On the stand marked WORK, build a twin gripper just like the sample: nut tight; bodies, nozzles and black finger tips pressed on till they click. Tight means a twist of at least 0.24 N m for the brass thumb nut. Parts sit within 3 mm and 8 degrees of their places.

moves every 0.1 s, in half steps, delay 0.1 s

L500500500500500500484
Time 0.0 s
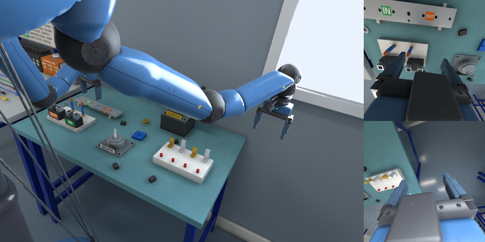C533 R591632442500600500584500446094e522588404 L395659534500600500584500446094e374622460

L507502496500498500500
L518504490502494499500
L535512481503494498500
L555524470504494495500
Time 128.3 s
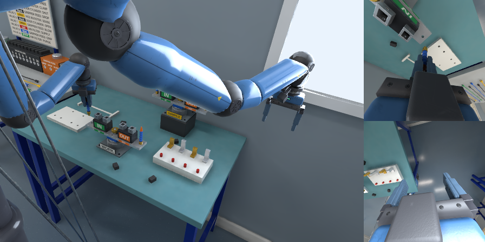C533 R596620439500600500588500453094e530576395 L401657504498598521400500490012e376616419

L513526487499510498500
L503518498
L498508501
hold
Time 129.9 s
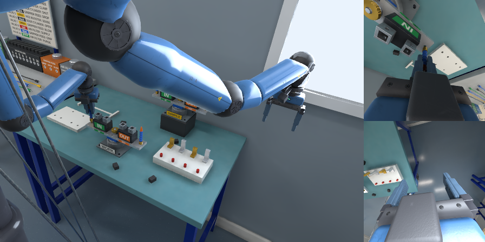C533 R596620439500600500588500453094e530576395 L403664501499598521400500497012e375617415

L497522499
L498524501
L498526501
L498520501
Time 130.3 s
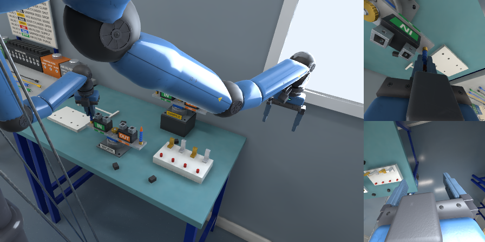C533 R596620438500600500588500453094e530576395 L403666501499598522400500497012e375617415

L498518501
L498510501
L497504499
L497502499
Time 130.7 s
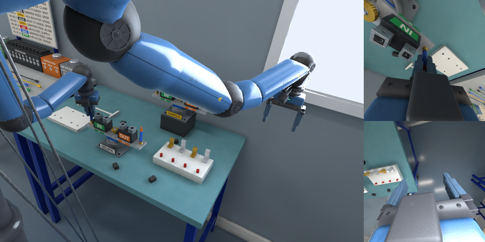C533 R596620438500600500588500453094e530576395 L403666501499598522400500497012e375617415

hold
hold
hold
R489500505503500498460 L499502498500500500513
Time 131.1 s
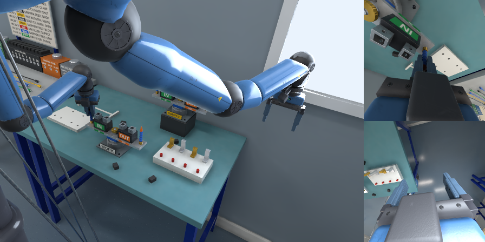C533 R596620438500600500588500453094e530576395 L403666501499598521400500497012e375617414

R473504513505500497460
R447522526507500496460 L499502498498500501500
R429536534509500496500
R419546538508500497460
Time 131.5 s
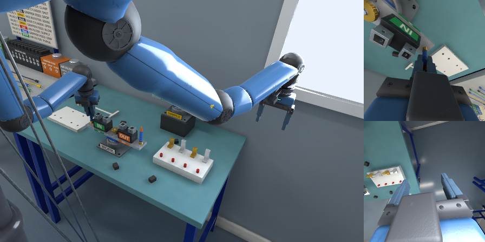C533 R588623443503600505588500453077e525583395 L403666501499598521400500497016e375617414

R423546535505500497472
R441536527503500498500
R459526518504500499500
R457528519504500499500
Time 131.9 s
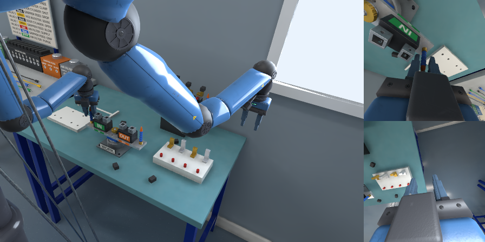C533 R573632449505600508588499453042e513594394 L403667501499598521400500497025e375617414

R445536525503500498500 L500496500
R424546534503500498500 L500484500
R408552543506500498500 L499470498
R400554545506500498500 L498454497
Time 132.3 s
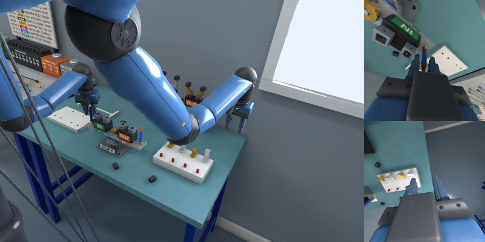C533 R559641456507599511588500453042e504600392 L403664501499598521400500497025e375617415

R399554544503500498500 L499442496
R399554544503500498500 L501442494497496499500
R404550540 L497450492492488498500
R420540535 L488470486486482497500
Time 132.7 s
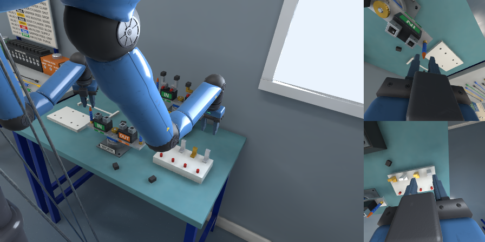C533 R536653466508599514588499452042e491606391 L403652500499598520400500494025e376617416

R437530528 L479492480483478497500
R451522521503498501500 L479504480486480497500
R456518517 L483508482489484498500
R442526525 L480516477488482496500
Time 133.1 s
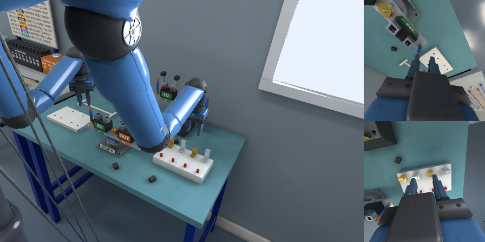C533 R523659472508598515588500453042e484608391 L399650496499600509402501479025e376616418

R423538533 L476526475484476494500
R416544537502500499500 L473538475480472492500
R423546535503500498500 L476544475478470493500
R446538524505500497500 L482538481482476495500
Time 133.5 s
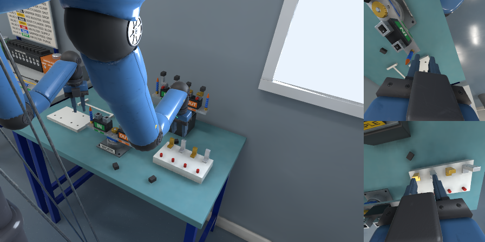C533 R507668479509598516588500453042e479608392 L394657490504600496408502461025e374617417

R473528513 L489526488487484495500
R491516504503500501500 L493528486487482495500
L492536484484476491500
R501502497 L493542486482472488500
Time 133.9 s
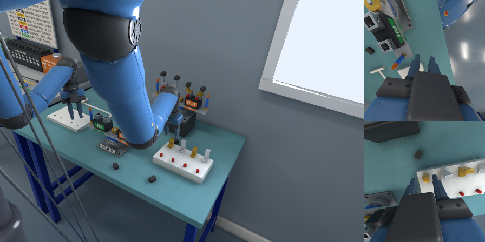C533 R501673481510598518588499453042e476608394 L391665487510598485416500446025e373617417

R500500500 L494544487481470486500
L494534492485476488500
L498520497490484492500
L502508499
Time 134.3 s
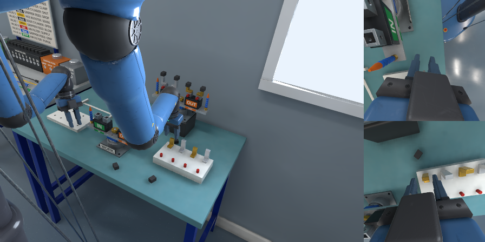C533 R501674481510598518588500453042e476608393 L390673485523594476428500431025e372617419

hold
hold
hold
hold
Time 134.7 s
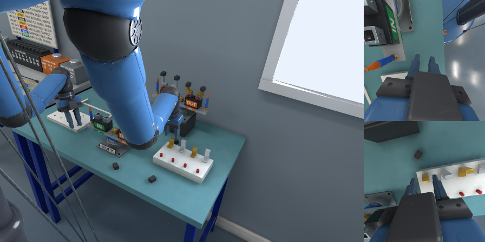C533 R501674481510598518588500453042e476608393 L391674485524594476429500430025e372616419

hold
L498500501
L498502501
hold
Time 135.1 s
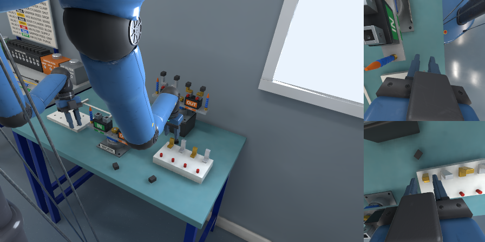C533 R501674481510598518588500453042e476608393 L390674485524594476429500430025e372616419

hold
hold
R502506499
R503516501
R503528501
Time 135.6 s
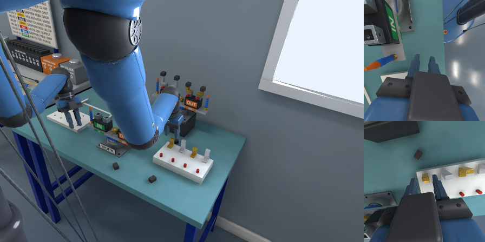C533 R501674481510598518588500453042e476608393 L390674485524594476429500430025e372616419

R503534501
R503530498
R502520499
R500510500
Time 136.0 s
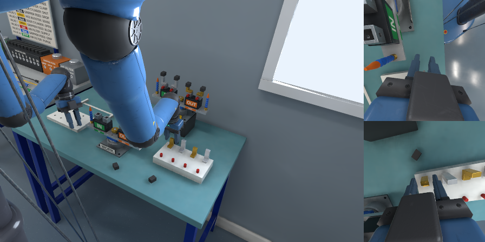C533 R502681481510598518588500453042e477607395 L390674485524594476429500430025e372616419

hold
hold
R499498498500500500460
R499498498500500500460
R500500500500500500460
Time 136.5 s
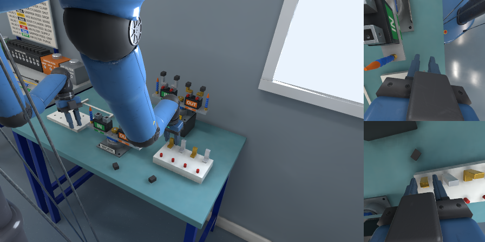C533 R502682481510598518588500453042e477607395 L390674485524594476429500430025e372616419

R500500500
hold
R500498500501500502471
hold
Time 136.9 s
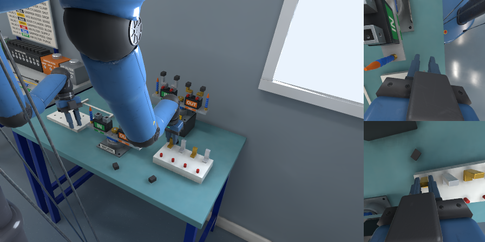C533 R502682481510598518588500453019e477607395 L390674485524594476429500430025e372616419

hold
hold
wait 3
R500486500
R500472500
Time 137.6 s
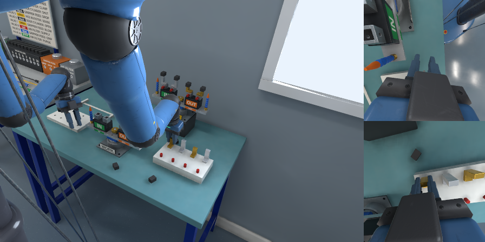C533 R502682481509598519588501453019e477607395 L390674485524594476429500430025e372616419

R499460498499494498500
R497452499499488498500
R491448501500478500500
R481448501500468500500
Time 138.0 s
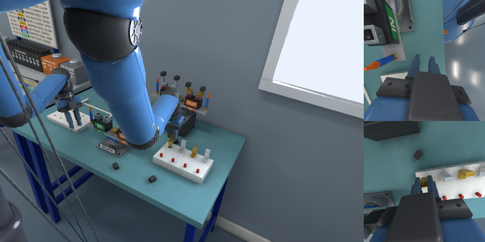C533 R502674481509598519590500457019e476608393 L390674485524594476429500430025e372616419

R461448500500458500500
R444450499498456501500
R444458499498462501500
R452468501500470500500
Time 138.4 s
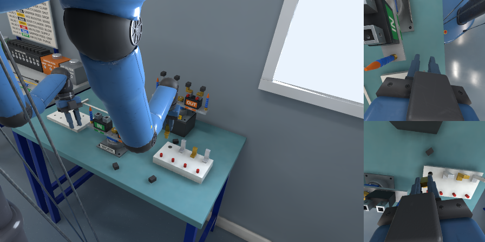C533 R494662481503598521599500485019e475609391 L390674485524594476429500430025e372616419

R464478500500478500500
R471482500500482500500
R464480500501478502500
R450472500501470502500
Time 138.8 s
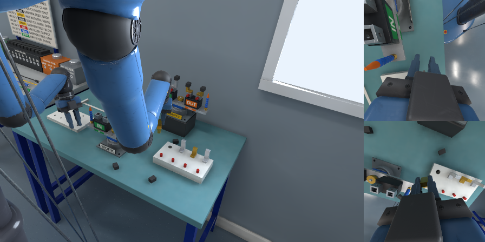C533 R485657481500598521600499504019e472609391 L390674485524594476429500430025e372616419

R428464498498460501500
R415458499498452501500
R417462498500452500500
R427468499500456500500
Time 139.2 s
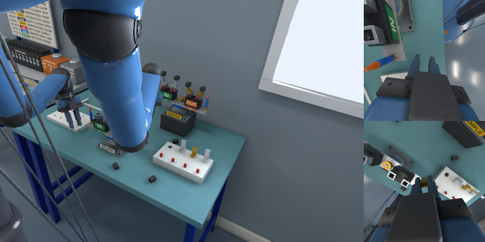C533 R470649481493598520594500533019e469609392 L390674485524594476429500430025e372616419

R446478498500466500500
R463484499500476500500
R468488500500480500500
R468490500498480501500
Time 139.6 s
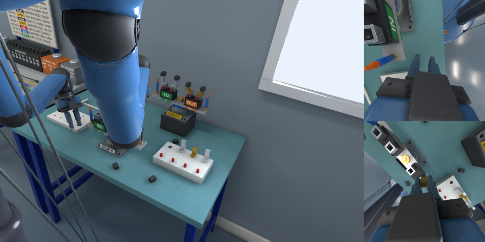C533 R457644481488598517582500557019e466608394 L390674485524594476429500430025e372616419

R456492499498470501500
R443494498501460502500
R447508497500458500500
R460522498500460500500
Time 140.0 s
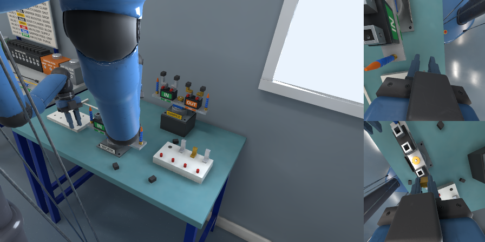C533 R448642480484598514567500575019e463607396 L390674485524594476429500430025e372616419

R477524498501470502500
R492518498501482502500
R501512497
R502504499
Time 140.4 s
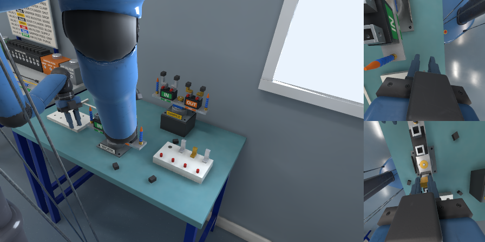C533 R442647480481598510548500588019e461607397 L390674485524594476429500430025e372616419

R500502500
hold
hold
hold
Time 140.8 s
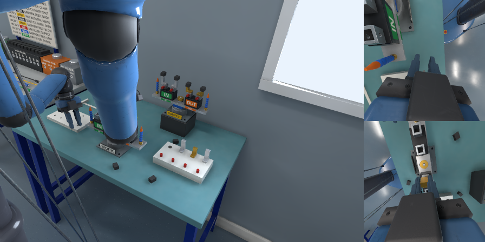C533 R442648480481598510547500588019e461607396 L390674485524594476429500430025e372616419

hold
R500502500
R500506500500498500500
R500514500
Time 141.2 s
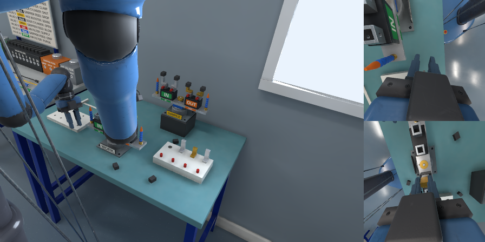C533 R442649480481598510547500588019e461607396 L390674485524594476429500430025e372616419

R500520500
R500528500
R500530500
R502518499
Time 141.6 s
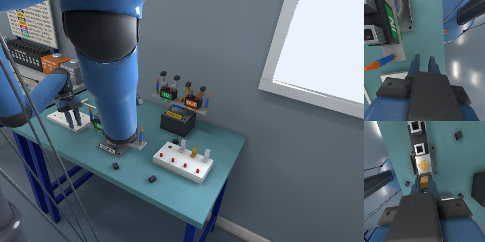C533 R442654480481598509546500589019e462607396 L390674485524594476429500430025e372616419

hold
hold
R499502498500500500512
hold
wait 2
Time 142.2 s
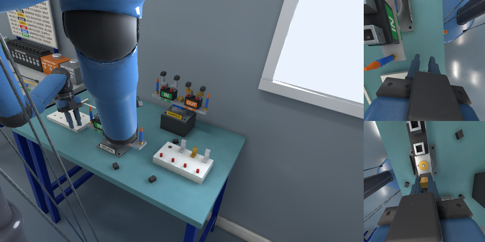C533 R442655480481598510546500589019e462607396 L390674485524594476429500430025e372616419

hold
R500500500
R500496500
R502484499
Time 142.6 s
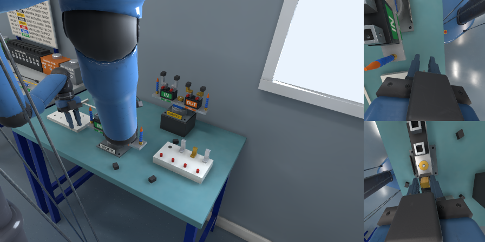C533 R442655480481598510546500589031e462607395 L390674485524594476429500430025e372616419

R502470499500502500511
R503458501500506500500
R504452499500512500500
R511454498500522500500
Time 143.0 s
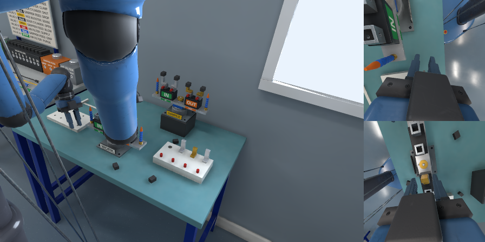C533 R442648480481598510549500587042e462607396 L390674485524594476429500430025e372616419

R522464497500530500500
R547484498500538500500
R567502496499544498500
R569510495499540498500
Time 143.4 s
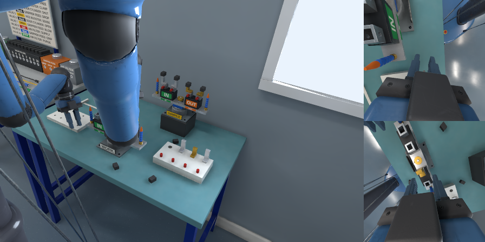C533 R450642480485598515570500572042e463608395 L390674485524594476429500430025e372616419

R559512494500532500500
R543512495500522500500
R534510497500516500500
R544512497500522500500
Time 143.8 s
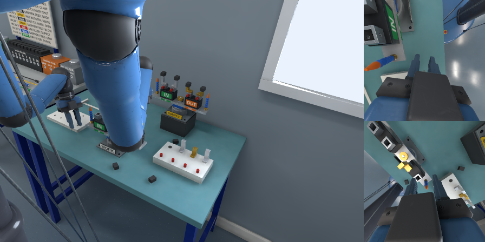C533 R462645479488598517584500554042e467609392 L391674485524594476429500430025e372616419

R563518496500532500500
R588526494500542500500
R604530490499550498500
R601530490499550498500
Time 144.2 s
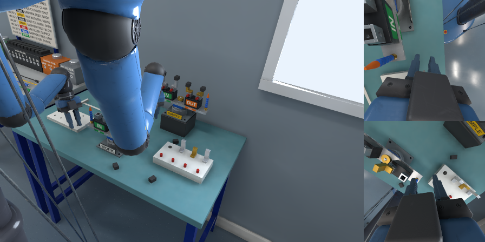C533 R478650478493598520596501530042e470610389 L390674485524594476429500430025e372616419

R588526491502544499500
R566518494502532499500
R544512497499522498500
R537510497499520498500
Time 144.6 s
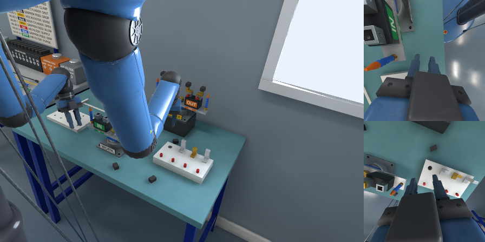C533 R495655476500598521600500500042e475611387 L391674485524594476429500430025e372616419

R540512495500522500500
R554522495500530500500
R568534493500540500500
R562544495502542499500
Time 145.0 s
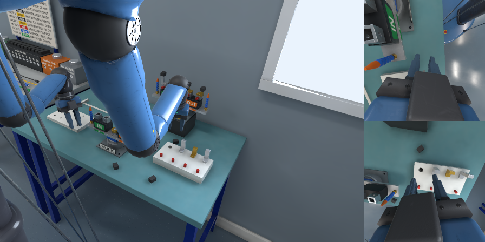C533 R506659475504598520598500479042e478610388 L390674485524594476429500430025e372616419

R547548495501540497500
R527538497499530498500
R509524499500516500500
R502512499502508499500
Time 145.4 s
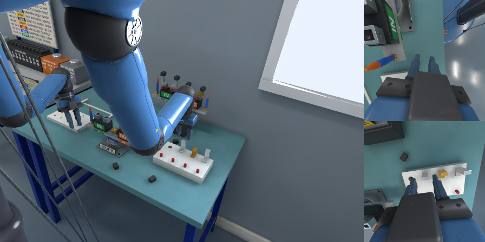C533 R515668474509598518589500455042e480609389 L391674485524594476429500430025e372616419

R499506498
R500502500500500500500
R500500500
hold
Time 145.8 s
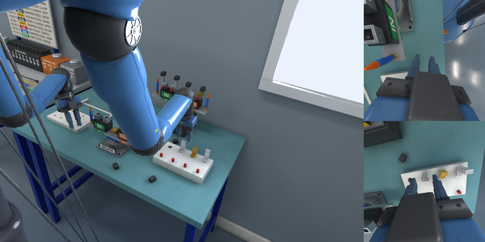C533 R515670474510598518588500453042e480609389 L390674485524594476429500430025e372616419

hold
R500506500
R500514500
R500526500
R500534500
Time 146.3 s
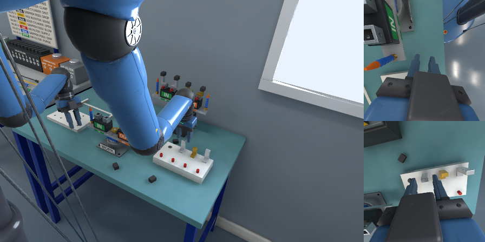C533 R515672474510598518588500453042e480609389 L390674485524594476429500430025e372616419

R499530498
R500518500
R500508500
hold
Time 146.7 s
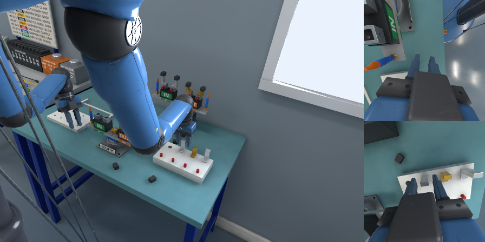C533 R515678474510598518588500453042e480609390 L390674485524594476429500430025e372616419

R499500498
R499500498500500500460
R500500500500500500460
R500498500500500500460
R500498500500500500465
